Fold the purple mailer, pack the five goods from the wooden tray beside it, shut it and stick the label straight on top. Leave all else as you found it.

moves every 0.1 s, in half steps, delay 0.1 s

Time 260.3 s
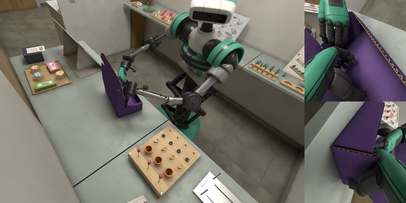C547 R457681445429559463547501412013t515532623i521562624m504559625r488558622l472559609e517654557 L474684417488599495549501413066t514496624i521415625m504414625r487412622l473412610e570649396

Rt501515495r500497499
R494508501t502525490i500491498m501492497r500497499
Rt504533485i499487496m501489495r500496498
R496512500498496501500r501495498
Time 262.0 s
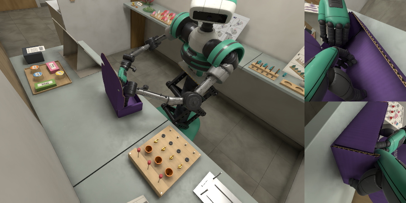C547 R456681445427560465547505412006t515535623i521556623m504555625r488555621l473556609e516654556 L474684417488599495549501413066t514496624i520415625m504414625r487412622l473412610e570649396

R496530498507496508500t502515495i500497499r500499500
R496530498507496508500t502514496i500497499m500496498
R498530497506496506500t502513496i500498499
R495530496506496506500t502512496
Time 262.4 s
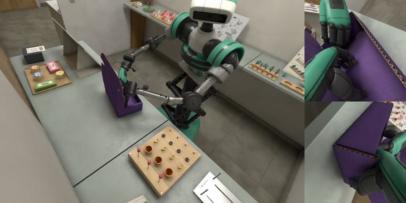C547 R457681445426559468547512412008t514534623i521557624m504556625r488555621l473556609e516654555 L474684417488599495549501413066t514496624i520415625m504414625r487412622l473412610e570649396

R495530496
R496528498502498503500t503512497i500498500
Rt503512497m501497499
hold
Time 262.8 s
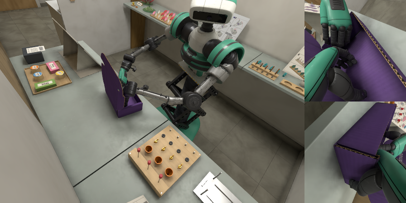C547 R457682445425559470547515413008t513533623i521557624m503555625r488555621l473556609e515654554 L474684417488599495549501413066t514496624i520415625m504414625r487412622l473412610e570649396

Rt503512497
Ri500499499
hold
hold
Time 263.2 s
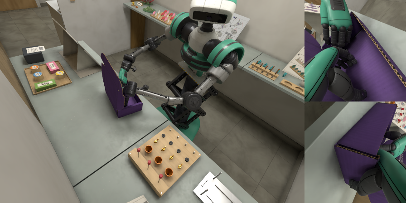C547 R457682445425559470547515413009t513533624i521557624m504556625r488555621l473556609e515654554 L474684417488599495549501413066t514496624i520415625m504414625r487412622l473412610e570649396

R496526498
R496528498
R496530498
R496532498t503512497
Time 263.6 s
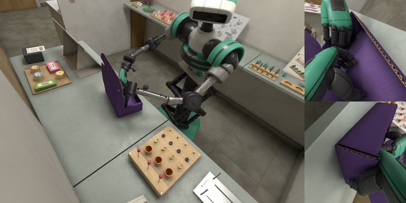C547 R457682445425559470547515413009t513533624i521557624m504556625r488555621l473556609e515654554 L474684417488599495549501413066t514496624i520415625m504414625r487412622l473412610e570649396

hold
hold
hold
R495532499
